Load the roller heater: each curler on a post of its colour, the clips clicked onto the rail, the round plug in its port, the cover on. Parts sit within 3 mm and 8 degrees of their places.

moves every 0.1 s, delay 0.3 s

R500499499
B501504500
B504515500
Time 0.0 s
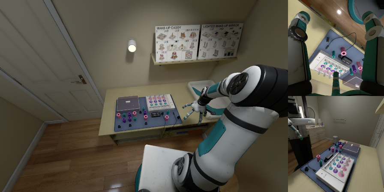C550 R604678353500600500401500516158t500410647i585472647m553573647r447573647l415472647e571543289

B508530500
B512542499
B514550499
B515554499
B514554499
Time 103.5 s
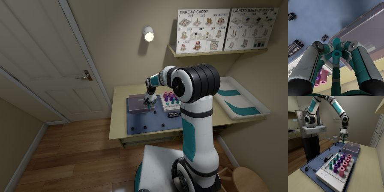C550 R518677380500600500487500599018t500485647i516495646m511515647r490514647l486496646e539550303

R551499520
R550499520
R544499518
R536499514
R526499509
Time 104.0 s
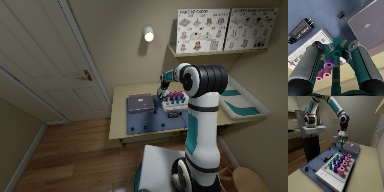C550 R545677392500600500487500599018t500485647i516495646m511515647r490514647l486496646e550553310

R517498506
R509498503
R503499500
hold
hold
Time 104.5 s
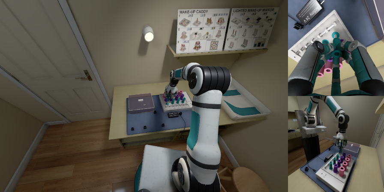C550 R562676399500600500487500599018t500485647i516495646m511515647r490514647l486496646e557558314

R501503498501500500500
R501507498502500499500
R501510498
R501512498
R501517499
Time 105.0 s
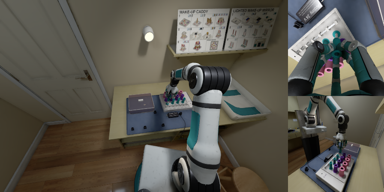C550 R563677400501600500487500599018t500485647i516495646m511515647r490514647l486496646e557558314

R501521499
R501520499
R501516498
R501510498501500500500
R501505499
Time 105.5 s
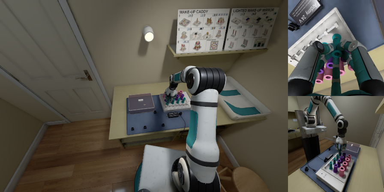C550 R563687399501600501487499599018t500485647i516495646m511515647r490514647l486496646e557561318

R501502499
hold
hold
Rt500511495i487505493m490487492r509487492l513504493
R501500499t500504499i495502498m497495498r503495498l505501498
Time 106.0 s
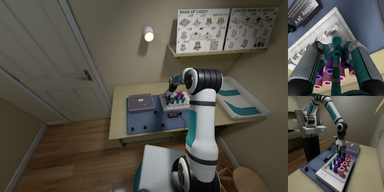C550 R563692399501600502487498599018t500485647i516495646m511515647r490514647l486496646e557563320

Rt500499500i501500500m500501500r500501500l499500500
hold
Rt500499499m500500499r500500499
R500498499t500499499i500500499m500500499r500500499l499500499
Rt500497499i502499499m502502499r498502499l497499499
R501497499t500492499i507497499m504505499r496505499l493497499
R501493498t500490500i511496500m506508500r494508499l491496500
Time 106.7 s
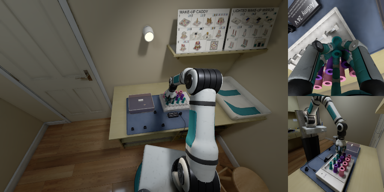C550 R563692399501600502487498599021t500483647i518494647m512517647r489516648l484495647e557564320

R500487498t500490500i511496501m506508500r494508500l490496501
R494481494501497500500i506498501m503505501
R485478488501492500500i501500500m501501500r498502500
R472484479502487500500i499500500
R463492472503482500500m499499500
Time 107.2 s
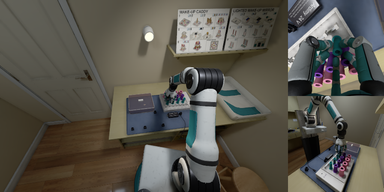C550 R563689399501600502487498599039t500473646i527491646m517523646r484522646l476492646e557562318

R458498469503479499500
R458503470503478499500
R461514472504478500500
R467523475504479500500
R477529481503483500500
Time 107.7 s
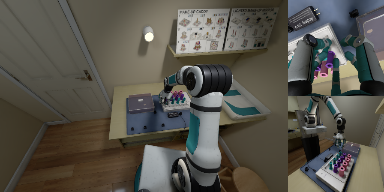C550 R547683388501600507461494592044t500470646i528491646m518524647r482524646l472491647e550552308

R487531489502487500500
R495525495501492501500
R499517497500495501500
R501507498
hold
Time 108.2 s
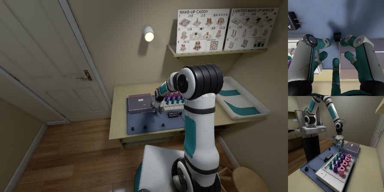C550 R531695378499599513432490572043t500470646i528491646m517524647r482524646l472491647e543553308

hold
Rr502502501
Rt500486500i509497500m495493500r506495501l507502501
Rt500483500
Rt500483500i509497500m495493500l508503500
Ri511497500l507503498
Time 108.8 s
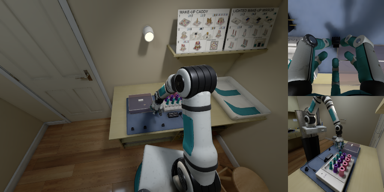C550 R531700377498599513429489569043t500470646i528490646m517524647r481523646l472491647e543555310

Ri511497500
Rl503501499
hold
Rr502500500l501500500
hold
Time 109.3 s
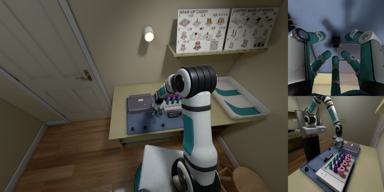C550 R531700377498599513429489569046t500451646i544486647m512517647r485518647l481494646e543555310

hold
R501505499501499500500
R501511499501498500500
R500514499500498500500
R500514500
R500512499r502501500
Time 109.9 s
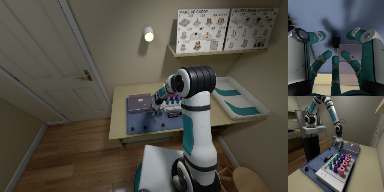C550 R531702377498599514428489568045t500451646i547485647m512516647r486517647l482494646e543555311

R500508498
R500503499
hold
hold
Rm496494500l507502500
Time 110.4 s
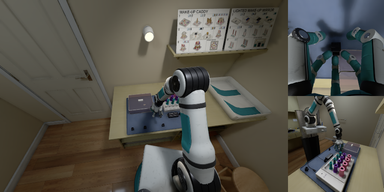C550 R531708377497599514427489568045t500451646i547485647m512516647r485516647l482494646e542559315

Rm491488492l514505492
Rm491488492l514505492
Rm491488491l514505491
Rm490489491l513506491
Rm488490491l513508491
Rm488491491
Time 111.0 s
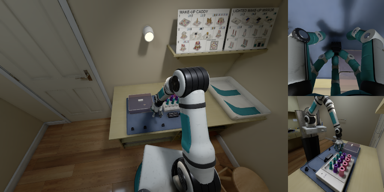C550 R530708377497599514427489568040t500451646i547485647m510510645r486516647l489495644e542559315

hold
hold
R501493499r502501500
R503485499
R507476500r502500500
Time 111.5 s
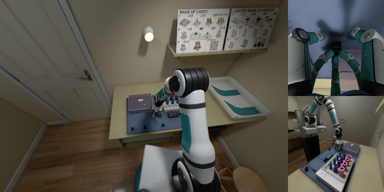C550 R530708377497599514427489568040t500451646i547485647m510510644r486516647l489494644e542559315

R514469502r502499500
R526467505501501500500
R536469507
R544476509500501500500
R548483511500501500500
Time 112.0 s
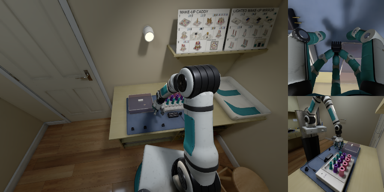C550 R535697378497599514427489568039t500451646i547485647m510510644r488516647l489494644e545554310

R550489511501502500500
R551493510
R551496510501501500500
R551498510
R551499510501501499500
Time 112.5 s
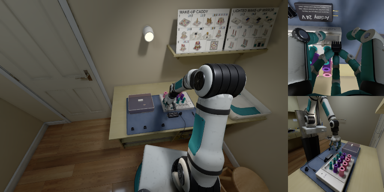C550 R560687384497599516429487569038t500451646i547485647m510510644r489516647l489494644e555550305

R552499510501502499500
R551499511
R550499511501501500500
R544500509501501500500
R536502507
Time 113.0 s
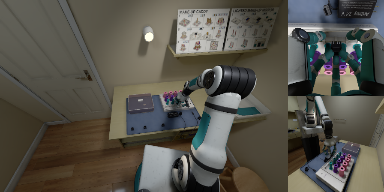C550 R588686390498599517431486571038t500451646i547485647m509510644r489516647l489494644e568554308

R524506504
R514507502
R506504501
R501501499
R499500499500501499500
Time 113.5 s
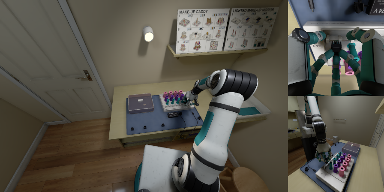C550 R606688395497598517431486571038t500451646i547485647m509510644r489516647l489494644e577560312

R499499499
R500499499
R500500499501500500500
R500503499503499500500
R501507499504498500500
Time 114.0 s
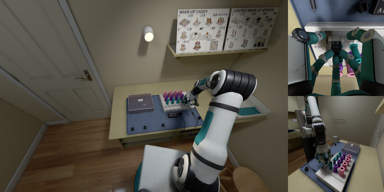C550 R608689395498599517432486572038t500451646i547485647m509510644r489516647l489494644e578561313

R501508499
R500507499
R500507499501500500500
R500509499r500502501
R500512499r500504501
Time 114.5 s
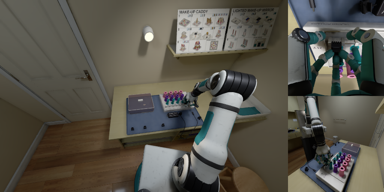C550 R608693395498598521430484570038t500451646i547485647m509510644r489515647l489494644e579562313

R499515499
R499513500499499500500m489491492r501507502l512507492
R499511500m488490491r502505501l512508491
R498511499r502505501
hold
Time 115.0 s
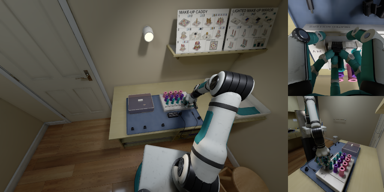C550 R608697396498597523431482570037t500451646i547485647m510510644r487511646l490495644e580564315

R498505499
R498501499
R498498500
R498496500
R499495499
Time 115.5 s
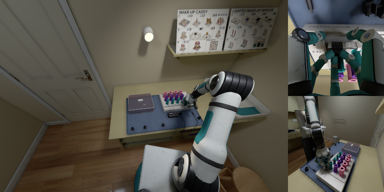C550 R608697396497597523431482570038t500451646i547485647m510511644r486510646l490495643e580564315

hold
hold
hold
hold
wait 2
Rm492493494r502503500l508505494
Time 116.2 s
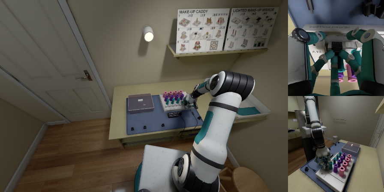C550 R608697395497598522431483570038t500451646i547485647m510511645r486511647l490496644e580564314

Rm498498499r500501500l502501499
Rm500501500l499500500
Rt500499500i501500500m501501500r500501500
R499497500t500498500i502499500r500502500l499500500
Rm501501500r500503500
Rt500495500i504498500m502503500r498506500l496499500
Rt500492500i507498500m506510500r495513500l487497500
Rt500490500i510497500m510516501r490522500l478494501
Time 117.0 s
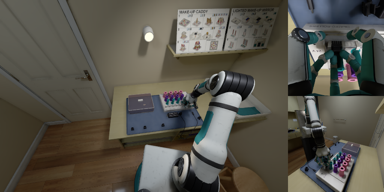C550 R608696395498598522430483570041t500450646i548485647m511512645r484510646l488495644e580564314

Rt500489500i511496500m513520501r485530500l475493502
Rt500489500i512496500m514521501r482537499l475492502
Rt500488500i512496500m515521501r481538496l477493501
Rt500492500i508498500m512517501r484535494l480494501
Rt500497500i503499500m508511500r494519498l486496500
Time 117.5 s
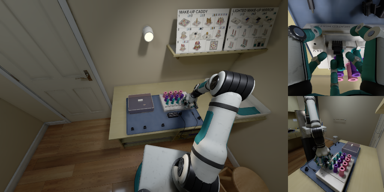C550 R608696395498598522430483570076t500438646i559481647m522529646r472528645l467489646e580564314

Rt500501500i499500500r502502503
Rt500502500r505498504
R499498500500500500500t500503500i497501500r505496504
R501495498500502500500t500503500i497501500r505496503
R504493494500504500500t500503500i497501500r504496502
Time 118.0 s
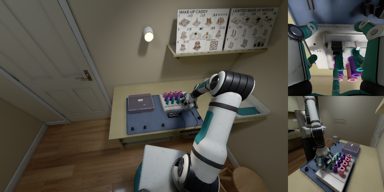C550 R608696395498598522430483570117t500430647i567478647m535549647r460556644l444482646e580564315

R509493487500507500500t500503500i497501500r501496500
R514493481500512500500t500503500i497501500
R519495476501518500500t500503500i497501500
R522498472501522500500t500503500i497501500
R523499470501524500500t500503500i497501500
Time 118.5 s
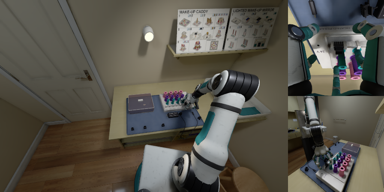C550 R611693391499598522437483575109t500434647i563479647m536549647r465550647l443482646e580561312

R522499470501525499500t500503500i497501500
R522500471501526499500t500503500i497501500
R522501471501526500500
R522504471501525500500
R521507473501523499500
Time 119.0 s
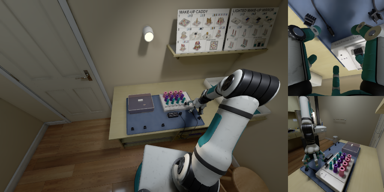C550 R623693377510597522475481595106t500438646i559481647m536549647r464549646l443482646e582556305

R517511479500518499500
R511514485500513500500
R506513491500508500500
R502509495500505500500
hold
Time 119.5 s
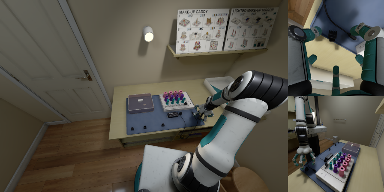C550 R634697363518597518515479597105t500440646i558481647m536549646r464549646l443482646e586555301

R500500499
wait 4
R499500500
hold
R499499499
hold
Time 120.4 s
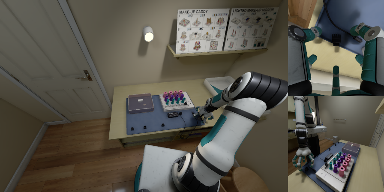C550 R635700362519597517521479596105t500440646i558481647m536549646r464549646l443482646e588557303

hold
Rt500503500i497501500m498497500r502497500l505501500
Rt500511500i489504500m493490501r507490501l510503501
Rt500511500m496495503r504495503l506502503
Rm496495503r507490500l506502503
Rm496494503r510486497l507502503
Rm494492501r510486497l508503502
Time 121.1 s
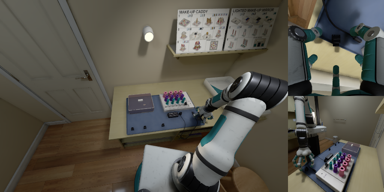C550 R635701362519597517521479596099t500443647i555482647m534546647r466547647l446483647e588557303

Rm493491500r510487496l509503501
Rm493490499r509487495l511503500
Rm493490499r509487494l511504499
Rm493491499r509488493l511504499
Rm493491499r508488493l511504499
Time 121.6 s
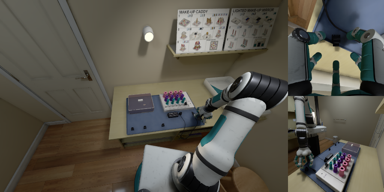C550 R635701362519597517521479596071t500451647i547485647m527537650r479530645l456486650e588557303

Rm493491498r508489492l511503498
R500500499m493491498r508489491l512503498
R499505499500502499500m495493498r507490490l511503497
R499510500500504499500r507491490
R500513500r507491489
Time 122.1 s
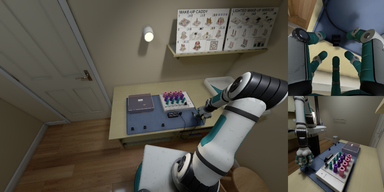C550 R635701362519597517521479596045t500451647i547485647m517523649r491512636l472491649e588557303

R501513499r506492489
R500511499r506492489
R499508499r505493490
Rr505494491
R500500499r504494491
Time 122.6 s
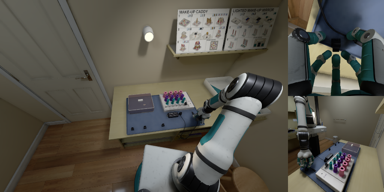C550 R635706362520597516524479595032t500451646i547485647m512517647r502498620l483494647e589561306

Rr504494492
Rr504494492
Rm496494500r504495492l507503500
Rm491488492l514505492
Rm491488492l514505491
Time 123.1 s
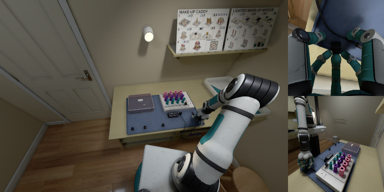C550 R635709362520597516524479595040t500451646i547485647m512517647r508488607l483494646e590562307

Rm491488491l514505491
Rm490489491l513507491
Rm489490491l513508491
Rl512509490
hold
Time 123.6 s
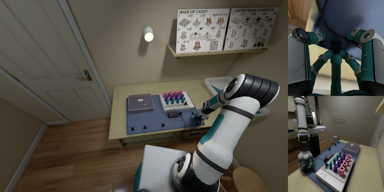C550 R635709362520597516524479595039t500451646i547485647m510510644r512484599l489494644e590562307

hold
hold
R500493499500499500500
R499485499500496500500
R497474500501492500500
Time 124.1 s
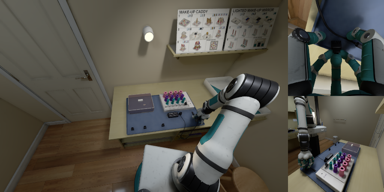C550 R635709362520597516524479595039t500451646i547485647m510510644r512483599l489495644e590562307

R495466503501488500500
R490459509500483500500
R483456515500478500500
R475462522501475500500
R468473528501474500500
